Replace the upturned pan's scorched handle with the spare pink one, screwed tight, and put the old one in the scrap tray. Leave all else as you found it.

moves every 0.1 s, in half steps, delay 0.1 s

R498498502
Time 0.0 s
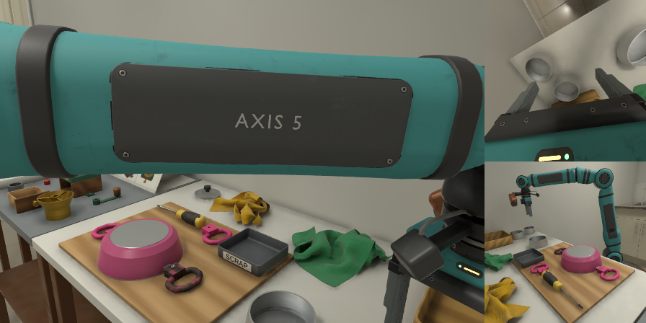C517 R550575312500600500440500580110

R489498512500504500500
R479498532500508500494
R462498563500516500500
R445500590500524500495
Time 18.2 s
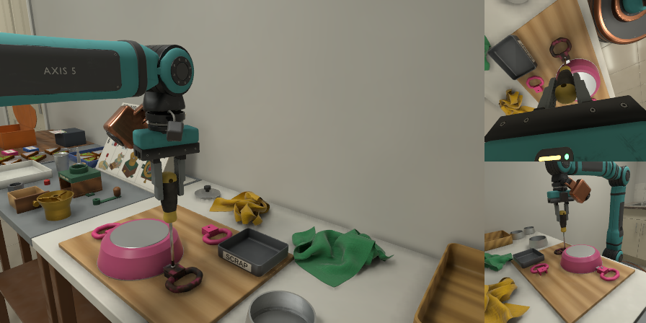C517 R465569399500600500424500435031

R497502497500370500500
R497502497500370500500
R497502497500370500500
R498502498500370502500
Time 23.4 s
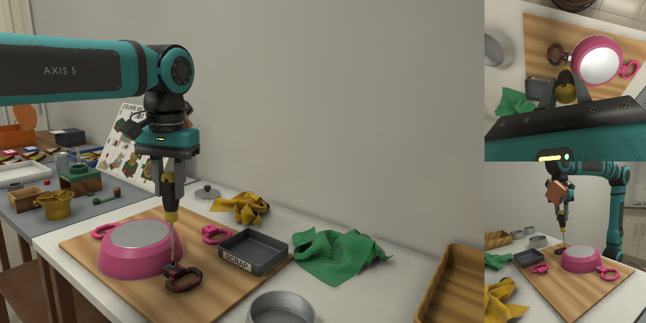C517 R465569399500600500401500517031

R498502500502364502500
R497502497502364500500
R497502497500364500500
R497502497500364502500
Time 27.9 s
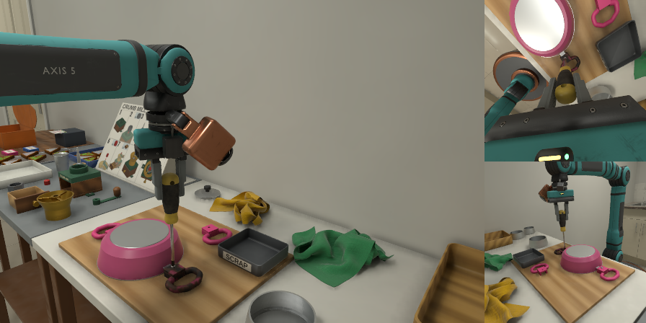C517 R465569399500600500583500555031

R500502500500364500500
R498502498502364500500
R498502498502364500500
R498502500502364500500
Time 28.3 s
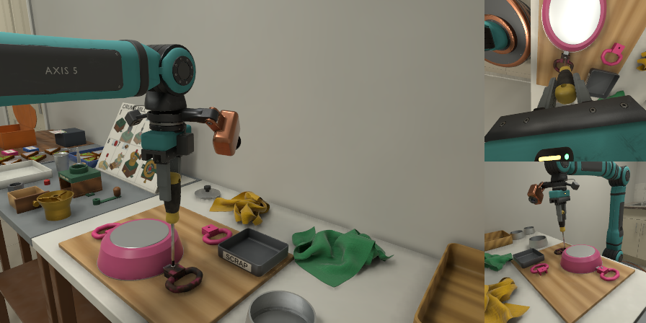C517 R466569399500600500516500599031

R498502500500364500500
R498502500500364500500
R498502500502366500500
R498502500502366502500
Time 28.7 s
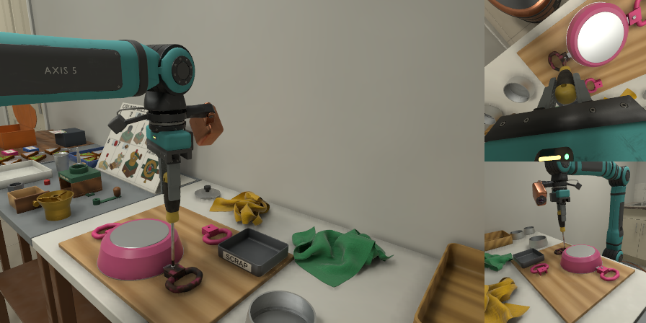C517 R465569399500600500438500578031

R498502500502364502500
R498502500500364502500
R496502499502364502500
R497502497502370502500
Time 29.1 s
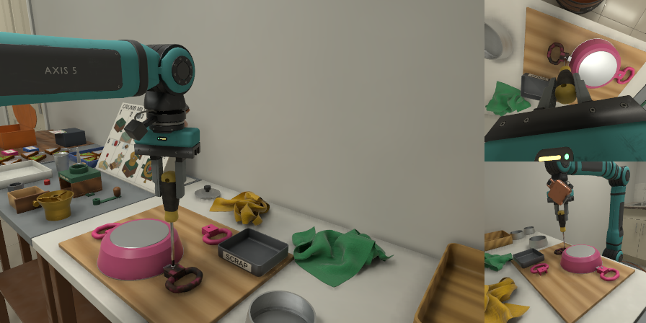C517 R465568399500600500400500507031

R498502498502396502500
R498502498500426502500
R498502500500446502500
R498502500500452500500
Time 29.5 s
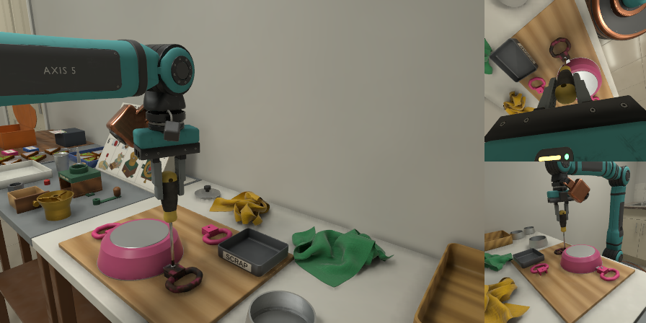C517 R465568399500600500417500444031

R497502497500454500500
R498502498500452500500
R498502498500428502500
R498502498500398502500
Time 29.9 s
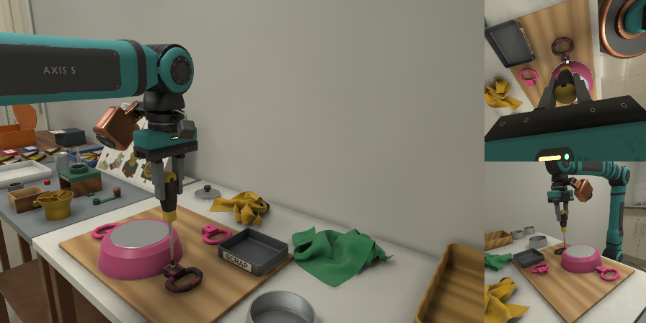C517 R465568399500600500437500422031

R498502498500374502500
R497502495500366500500
R499502496500364500500
R499500496500370500500
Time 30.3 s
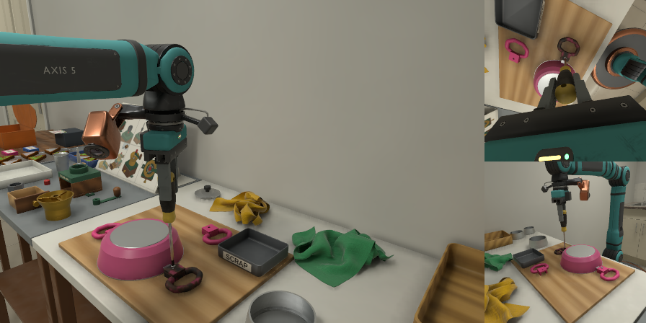C517 R465568399500600500500500400031

R498496498500414502500
R498490500498470500500
R498488500498540500500
R498490500500590500500
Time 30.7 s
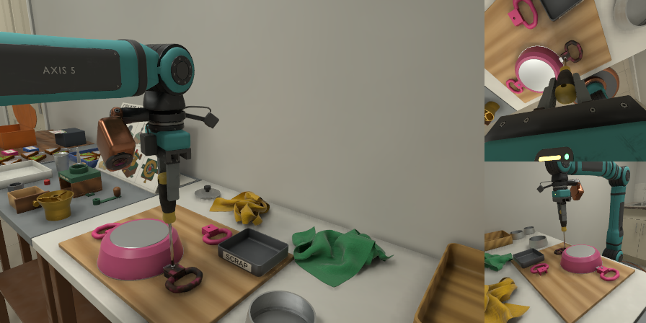C517 R465568399500600500554500416031

R498494498502620500500
R500496500502628500500
R500496500500630500500
R500498500500632500500
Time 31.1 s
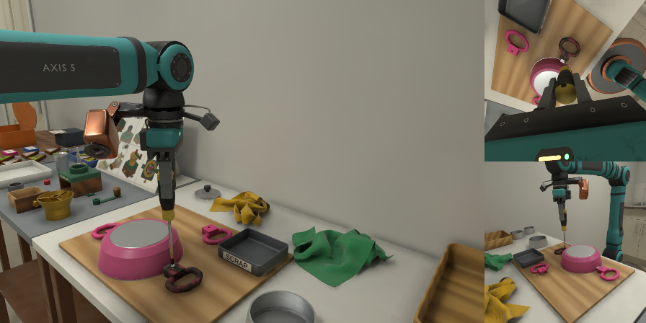C517 R465567399500600500494499400031

R500498500500632500500
R498496498502632500500
R500496498502632498500
R500498498500632498500
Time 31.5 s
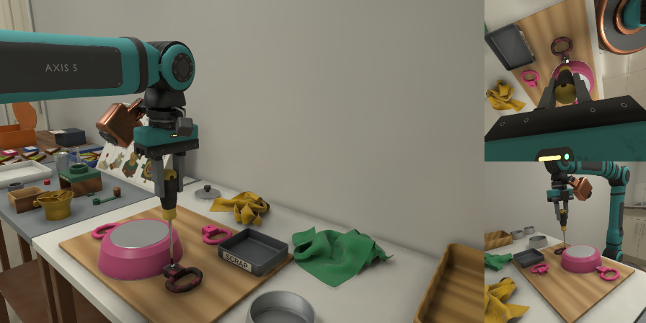C517 R465567399499600499423499437031

R500498498500632500500
R500498498500632500500
R500496498500632500500
R501496496500630498500
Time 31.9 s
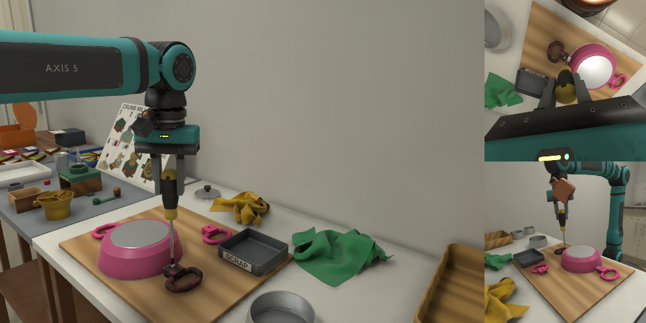C517 R465567399499600500401499514031

R501496496500630498500
R499498496500632498500
R498498498500632500500
R498498498500632500500
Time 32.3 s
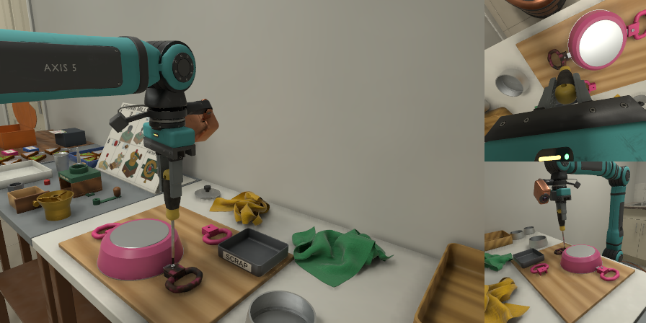C517 R466567399500600501442499582031

R499496496498632500500
R499496496498632500500
R497498495498632500500
R497498497500630500500
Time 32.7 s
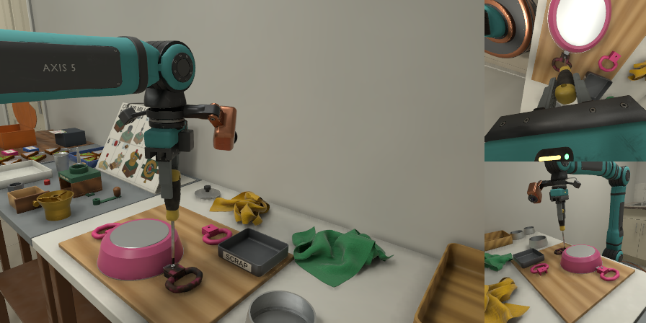C517 R466567399500600500520500598031

R497498497500630500500
R498498498500626500500
R498504498500592500500
R498510498
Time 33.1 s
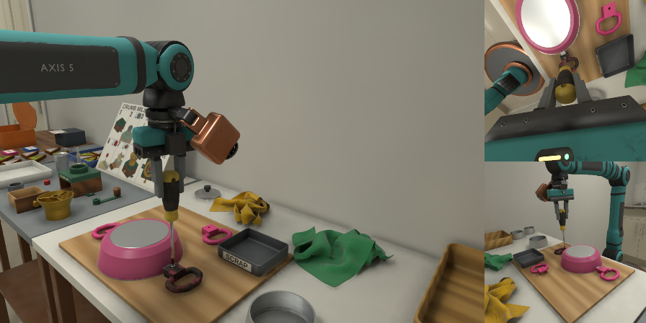C517 R465567399500600500585499553031

hold
R500504498500502500500
hold
hold
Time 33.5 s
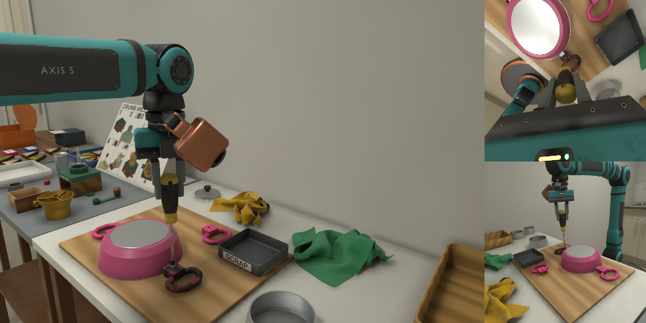C517 R465568398500600500594500534031

hold
R500502500500452500500
R500502500500406500500
R500502500500372500500
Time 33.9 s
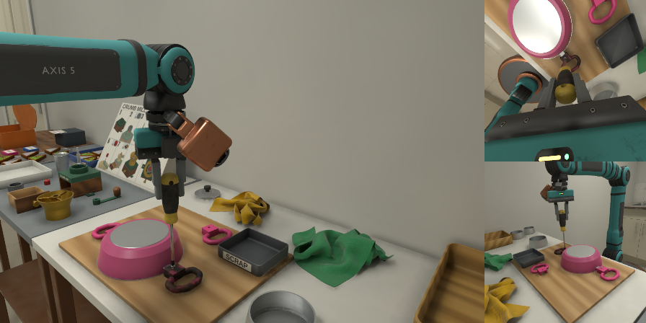C517 R465568399500600500588500547031

R498502500500366498500
R498502500502366498500
R500502500502364500500
R500502500502364500500
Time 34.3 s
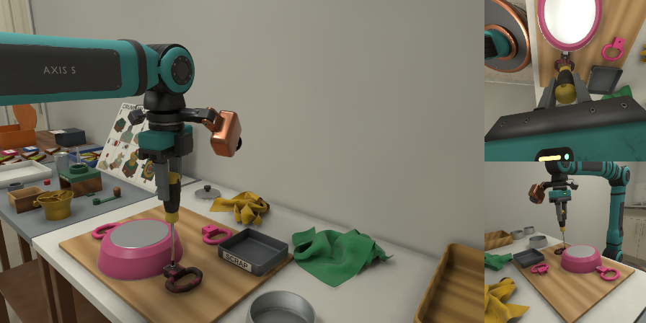C517 R465568399500600500526500596031

R500502500502364500500
R498502500502364500500
R498502500502364500500
R498502500502364500500
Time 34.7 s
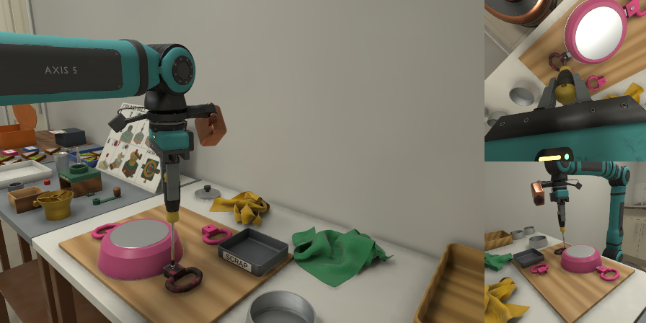C517 R465568399500600500446500584031

R498502500502366500500
R498502500502366500500
R498502500502364500500
R498502500502364502500
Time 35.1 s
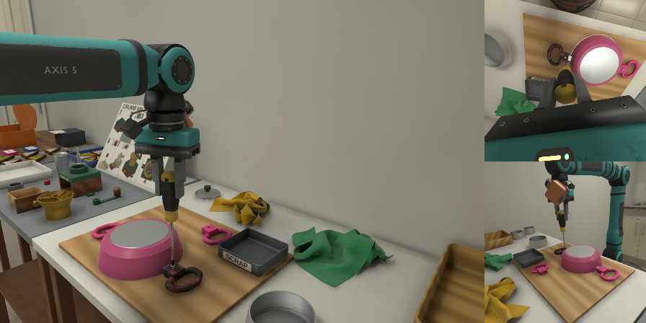C517 R465568399500600500402500518031

R498502500502364502500
R498502498502364502500
R497502497502364500500
R497502497502364500500
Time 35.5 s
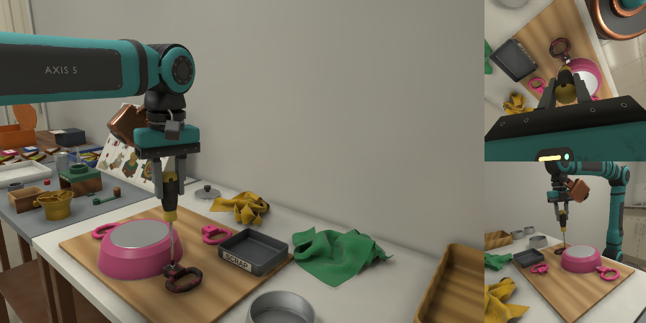C517 R465568399500600500421499439031

R497502497500364500500
R498502498500364502500
R498502498500364502500
R498502498500364500500
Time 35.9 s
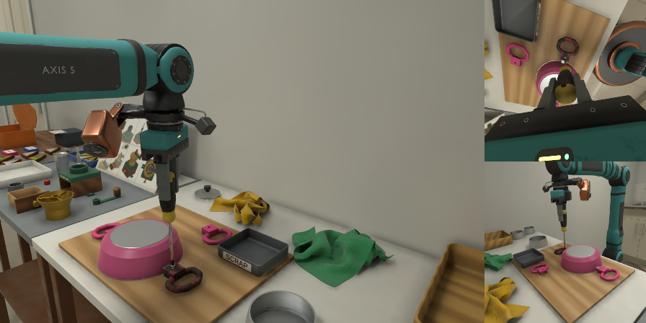C517 R465568399500600500492500400031

R498500498500374500500
R498494498500418500500
R498490498500476500500
R498488498500544500500
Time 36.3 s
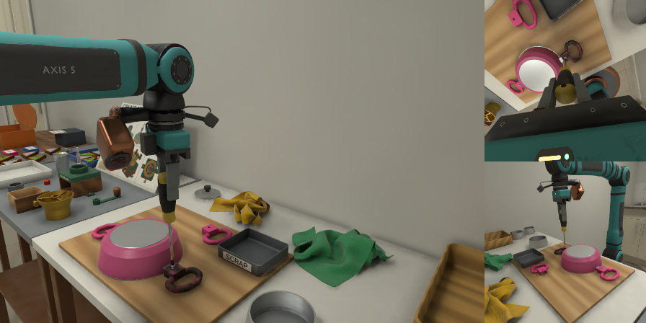C517 R465568399500600500555500416031

R498490500500594500500
R498494500500622500500
R500498500500630500500
R500498500500632500500
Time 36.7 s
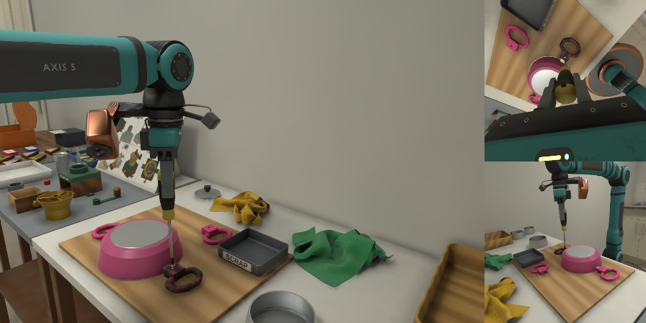C517 R465567399500600499502499400031

R500498500502632500500
R500496500502632500500
R500496498502632500500
R500496498500632500500
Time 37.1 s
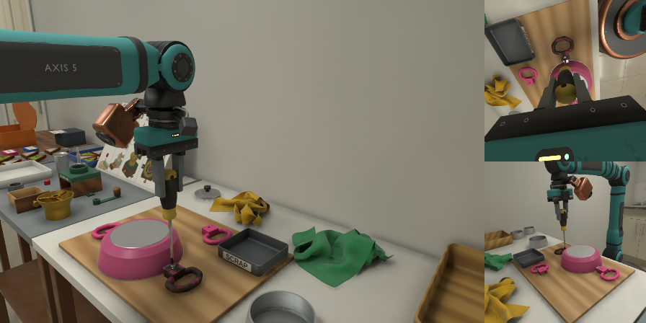C517 R465567399499600500428499431031

R500498498500630500500
R500498498500630498500
R500498498500632498500
R498496498500632498500
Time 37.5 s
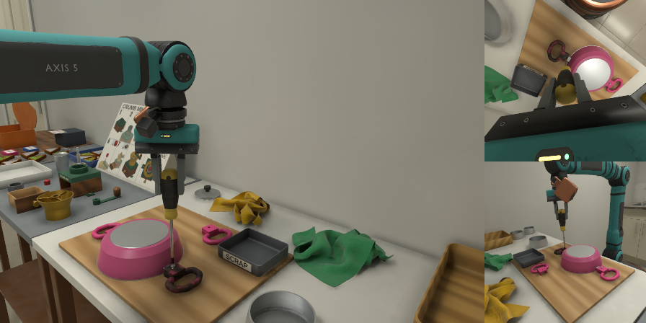C517 R465567399499600500400499505031

R498496498500632500500
R499496496500632500500
R501498496500632500500
R501498496500632500500
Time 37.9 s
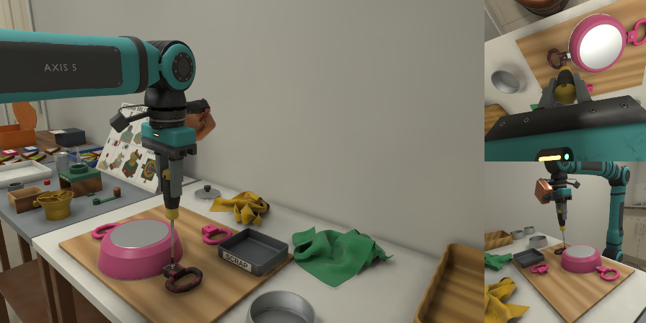C517 R465567399499600501436499577031

R499498496498630500500
R499496496498632500500
R498496498498632500500
R498496498500632500500
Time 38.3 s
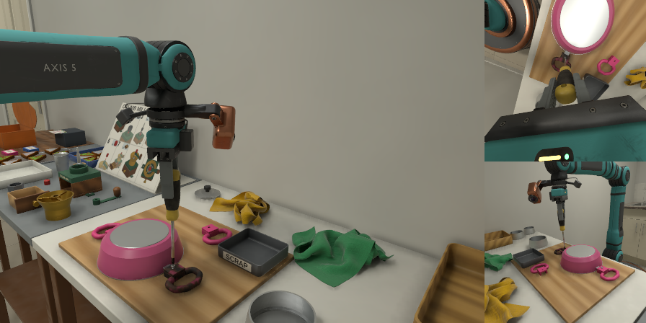C517 R466567399500600500512500599031

R497498497500630500500
R497498497500632500500
R497498497498624500500
R498504498498586500500
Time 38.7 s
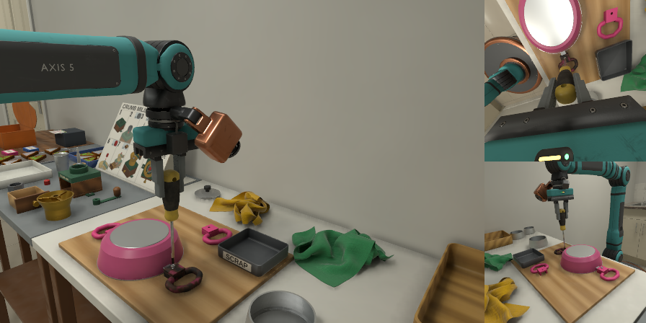C517 R465567399500600501581499559031

R498510498498542500500
R498510498500512500500
hold
hold
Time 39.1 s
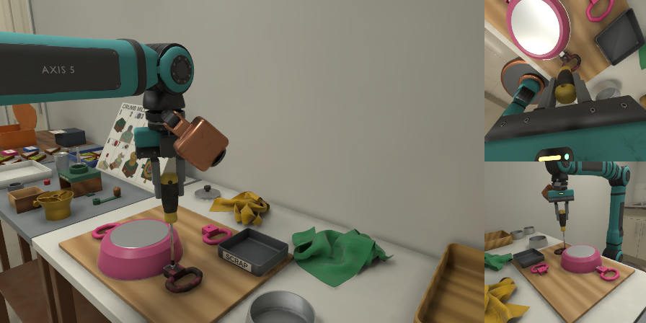C517 R465568399500600500594500534031

hold
R500502498500452500500
R500502498500406500500
R500502500500372500500
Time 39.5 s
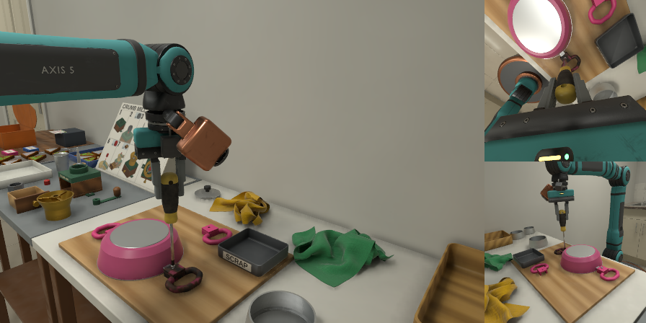C517 R465568399500600500588500547031

R500502500500366500500
R500502500500366500500
R500502500502366500500
R500502500502364500500
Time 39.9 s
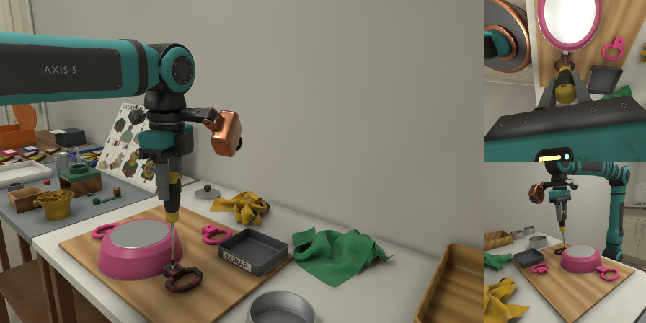C517 R465568399500600500527500596031

R498502500502364500500
R498502500502364500500
R498502500502364500500
R498502500502364500500
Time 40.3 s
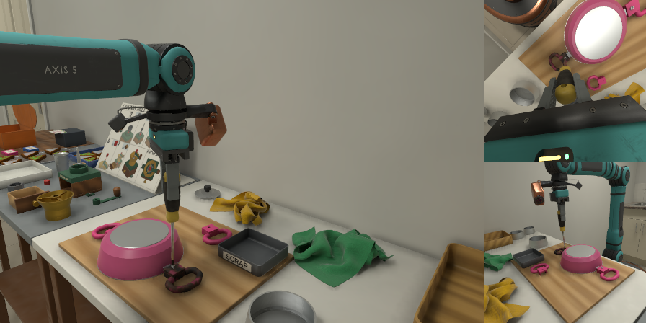C517 R465568399500600500447500585031

R498502500502364500500
R498502500502364500500
R498502500502364500500
R498502500502364500500
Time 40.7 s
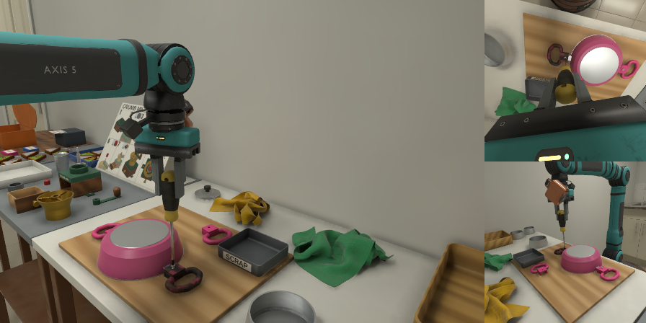C517 R465568399500600500402500517031

R498502500500364500500
R498502498500364500500
R498502498500364502500
R498502498500364502500
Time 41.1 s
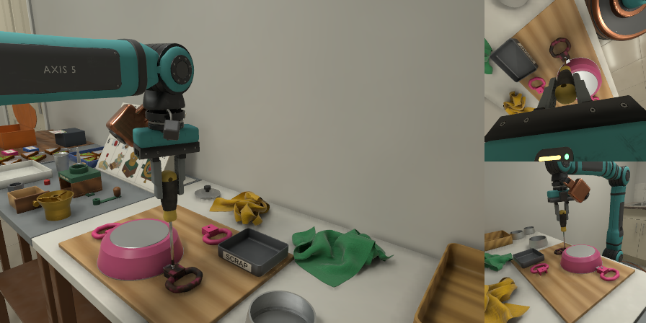C517 R465568399500600500421500439031

R498502498500364500500
R498502498500364500500
R499502496500366500500
R498502498500366500500
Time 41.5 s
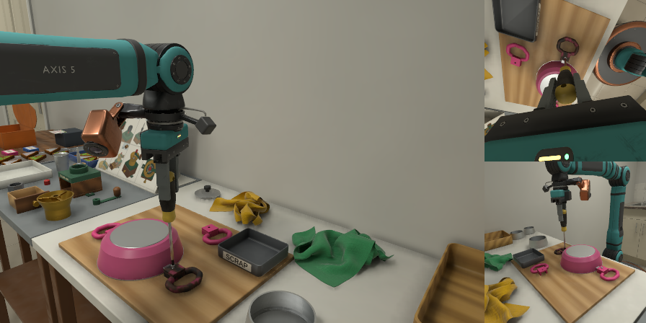C517 R465568399500600500492500400031

R498500498500374500500
R498494498500418500500
R498490498500474500500
R498488498500544500500
